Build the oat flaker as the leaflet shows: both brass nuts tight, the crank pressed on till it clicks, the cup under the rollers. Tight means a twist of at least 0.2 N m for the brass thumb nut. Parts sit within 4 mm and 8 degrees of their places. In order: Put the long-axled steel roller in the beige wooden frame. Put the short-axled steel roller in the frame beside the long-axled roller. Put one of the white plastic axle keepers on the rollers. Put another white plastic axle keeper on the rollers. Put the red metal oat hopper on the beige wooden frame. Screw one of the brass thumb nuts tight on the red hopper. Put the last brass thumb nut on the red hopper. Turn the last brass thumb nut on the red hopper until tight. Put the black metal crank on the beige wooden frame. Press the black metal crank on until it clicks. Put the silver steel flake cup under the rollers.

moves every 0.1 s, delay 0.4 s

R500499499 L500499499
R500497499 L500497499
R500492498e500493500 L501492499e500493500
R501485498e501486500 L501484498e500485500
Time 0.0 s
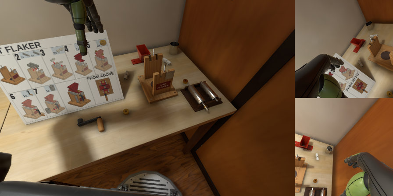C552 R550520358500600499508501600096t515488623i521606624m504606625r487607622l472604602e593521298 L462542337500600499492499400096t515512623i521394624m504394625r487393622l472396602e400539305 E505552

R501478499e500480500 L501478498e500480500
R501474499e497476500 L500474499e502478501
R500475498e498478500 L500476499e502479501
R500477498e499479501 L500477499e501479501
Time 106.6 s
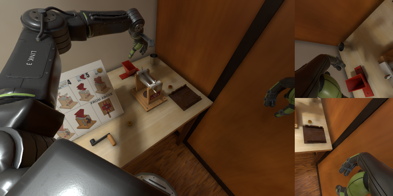C552 R598581307497598482518518597028t515525624i524568625m507569625r490540566l479539559e630538224 L483605413458590510433477429080t515501625i523406626m506405626r490460566l479461560e436542337 E525552

L495523503
L498512499
hold
hold
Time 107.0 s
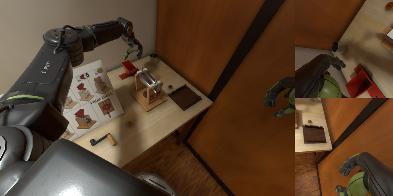C552 R598581307497598482518518597028t515525624i524568625m507569625r490540566l479539559e631538224 L475619423462591514421476444080t515501625i523406626m506405626r490460566l479461560e442554338 E525552

hold
hold
R500500499
R501500499 L501498498
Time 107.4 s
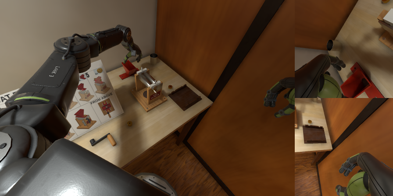C552 R598581307497598482518518597028t515525624i524568625m507569625r490540566l479539559e630538224 L475624424462591515420476445080t515501625i523406626m506405626r490460566l479461560e443556338 E525552

hold
hold
R499499499
hold
L497504499
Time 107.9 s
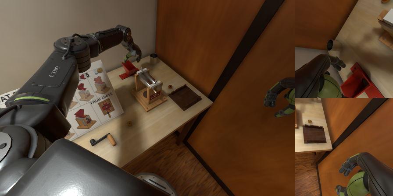C552 R598581307497598482518518597028t515525624i524568625m507569625r490540566l479539559e630538224 L475624424462591515420476445080t515501625i523406626m506405626r490460566l479461560e443556338 E525552

L493514501501501500500
L491522502
L490524503
L491522503
L492518502
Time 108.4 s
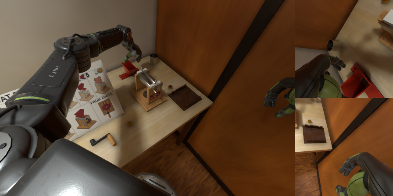C552 R598581307497598482518518597028t515525624i524568625m507569625r490540566l479539559e630538224 L474626424462591515420476445080t515501625i523406626m506405626r490460566l479461560e443558338 E525552

L494511500
hold
hold
hold
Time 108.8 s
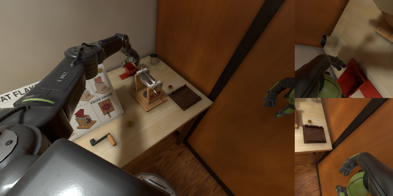C552 R598581307497598482518518597028t515525624i524568625m507569625r490540566l479539559e631538224 L470636426462591516420476445080t515501625i523406626m506405626r490460566l479461560e450566337 E525552

hold
hold
hold
L499498497
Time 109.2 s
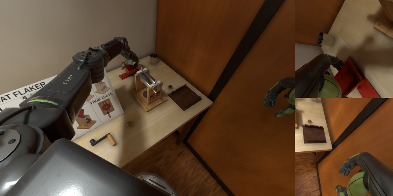C552 R598581307497598482518518597028t515525624i524568625m507569625r490540566l479539559e630538224 L469638426462591516420476445080t515501625i523406626m506405626r490460566l479461560e452567337 E525552

L499498496
hold
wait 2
Lt500496500i500503500m500505500
hold
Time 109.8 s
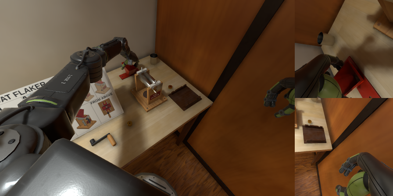C552 R598581307497598482518518597028t515525624i524568625m507569625r490540566l479539559e630538224 L469638426462591516420476445080t515501625i523406626m506405626r490460566l479461560e450567337 E525552

hold
Lt500497500i500503500m500505500
Lt500497500m500505500
Lt500497500i500503500m500505500
Lt500497500i500503500m500505500
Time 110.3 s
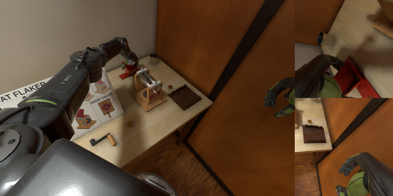C552 R598581307497598482518518597028t515525624i524568625m507569625r490540566l479539559e630538224 L469638426462591516420476445073t515497625i523409626m506410626r490460566l479461560e450566337 E525552

Lt500497500m500505500
Lt500497500i500503500m500505500
Lt500497500i500503500m500505500
Lt500496500m500505500
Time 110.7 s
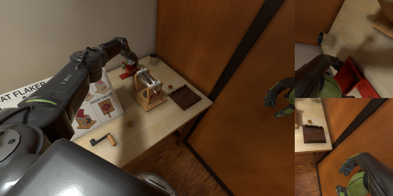C552 R598581307497598482518518597028t515525624i524568625m507569625r490540566l479539559e630538224 L469638426462591516420476445065t515494625i523412626m506416626r490460566l479461560e450566337 E525552

Li500503500m501500500
Lt500496500i500503500
Lt500496500i500504500
Lt500501500i500504500
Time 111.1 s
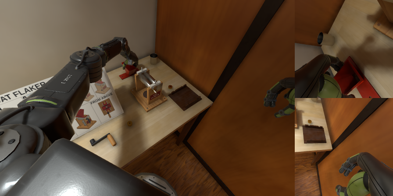C552 R598581307497598482518518597028t515525624i524568625m507569625r490540566l479539559e630538224 L469638426462591516420476445058t515491625i523415626m506421626r490460566l479461560e450567337 E525552

Li500504500
Li500505500
Lt500495499i500502499m499503499l500500499
Lt500486499i500505499m499507499r500500497l500500498
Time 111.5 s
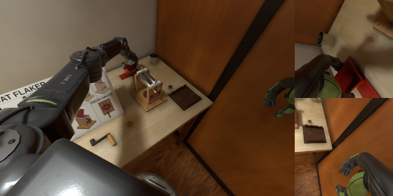C552 R598581307497598482518518597028t515525624i524568625m507569625r490540566l479539559e631538224 L469638426462591516420476445054t515489625i523419626m507420626r490460566l479461560e450567337 E525552

Lt501479497i500508498m499510497l501500497
Lt501480497i499510499m500509498r500500497
Lt501480497i499512499m500511498r500500497l501499497
Lm500511498r500500497
Lr500500497l501500498
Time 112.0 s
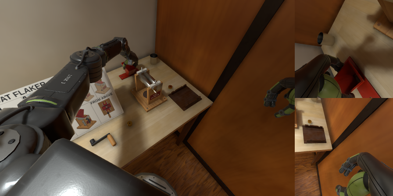C552 R598581307497598482518518597028t515525624i524568625m507569625r490540566l479539559e630538224 L469638426462591516420476445051t515487624i523421625m506422625r490460565l478461559e450567337 E525552

Lt500480497r500500497l500500498
L500497498
L500486498r500499497l500500498
L500474497e487481504
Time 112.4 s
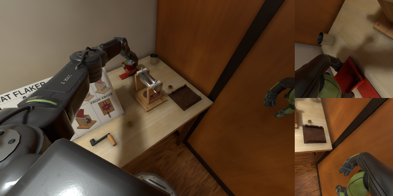C552 R598581307497598482518518597028t515525624i524568625m507569625r490540566l479539559e630538224 L469638426462591516420477445049t516486624i523421626m506422625r490460561l479460555e450567337 E525552

L500462496500502500500l500499498
L501455493500505500500
L503454490500511500500r499499499
L505457488499516500500
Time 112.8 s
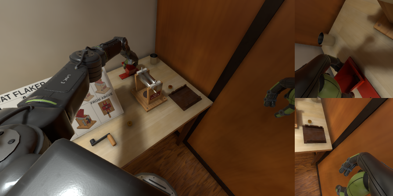C552 R598581307497598482518518597028t515525624i524568625m507569625r490540566l479539559e630538223 L469635426462591516420476445049t515486624i524422626m506422625r490460558l479460553e446562337 E525552

L506461487499518500500m500511497r499499499l500499499
L506463487499518500500
L506463487499518500500e494485498
L506463486500519500500e495484499
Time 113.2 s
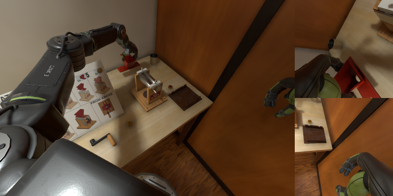C552 R598581307497598482518518597028t515525624i524568625m507569625r490540566l479539559e631538224 L470617424464591521414476455049t515486624i524422626m506422625r490459557l478459552e436552337 E525552

L507465486500519500500
L506466485499518501500
L508468484499518500500
L510473481500518500500
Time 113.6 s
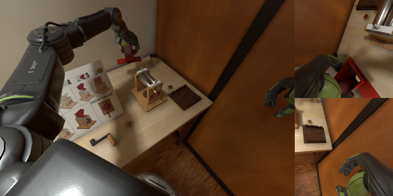C552 R598582307497598482518518597028t515525624i524568625m507569625r490540566l479539559e631538224 L473602419471591529405476481049t515486624i524422626m507422625r490458556l478459551e431546336 E525552

L511479478500518500500
L513483476499518500500
L514488474499518500500
L516492471500518500500e495495498
